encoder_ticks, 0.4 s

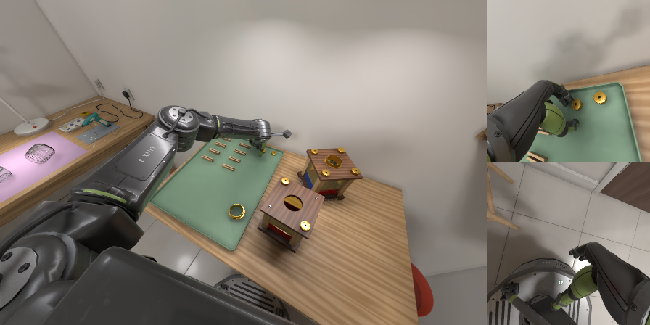R joints -35 14 -5 42 -93 8 -132, -63 -311 445, 37 52 -77, -37 -67 -64, 96, tips 15 -12 123, 21 106 124, 4 106 125, -13 107 122, -28 104 102. L joints 86 15 -116 59 61 -53 83, 666 136 870, 0 0 -100, -95 -33 0, 36, tips 15 -21 124, 24 -72 125, 6 -72 125, -10 -40 66, -22 -39 59. Torso joints 456. Base. Head 19 48. Camera 95 25 1423, 63 22 -74, 32 -95 0
1645,2206,1993,2521,985,2141,543,96,15,-12,123,21,106,124,4,106,125,-13,107,122,-28,104,102,3028,2216,732,2714,2737,1442,2990,36,15,-21,124,24,-72,125,6,-72,125,-10,-40,66,-22,-39,59,456,0,0,2048,2262,2594

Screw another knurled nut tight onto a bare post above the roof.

1645,2206,1993,2521,985,2141,544,96,15,-12,123,21,106,124,4,106,125,-13,107,122,-28,104,102,3029,2218,731,2722,2734,1439,2996,36,15,-21,124,24,-72,125,6,-72,125,-10,-40,65,-21,-39,59,456,0,0,2048,2262,2594
